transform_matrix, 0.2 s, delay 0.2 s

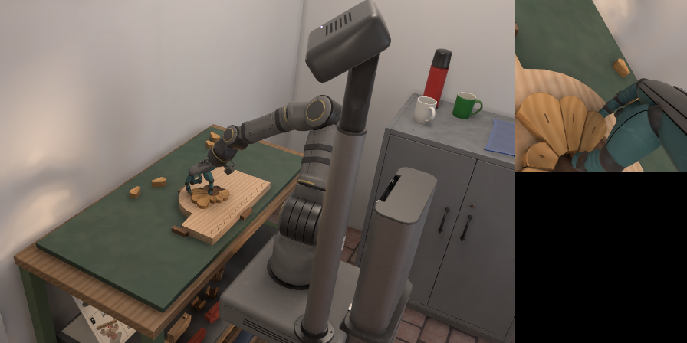R 460 -141 58, 0 0 -100, 90 44 0, 32, tips 13 8 104, 13 68 106, 5 38 54. Base. Camera -278 924 948, 38 -76 -53, -87 -49 7
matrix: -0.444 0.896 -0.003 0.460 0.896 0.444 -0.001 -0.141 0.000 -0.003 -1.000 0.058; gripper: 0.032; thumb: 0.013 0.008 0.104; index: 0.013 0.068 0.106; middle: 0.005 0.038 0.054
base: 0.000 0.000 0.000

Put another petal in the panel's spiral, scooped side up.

matrix: -0.443 0.897 -0.003 0.461 0.896 0.443 0.007 -0.141 0.007 0.001 -1.000 0.056; gripper: 0.018; thumb: 0.013 0.010 0.104; index: 0.013 0.066 0.106; middle: 0.005 0.037 0.053
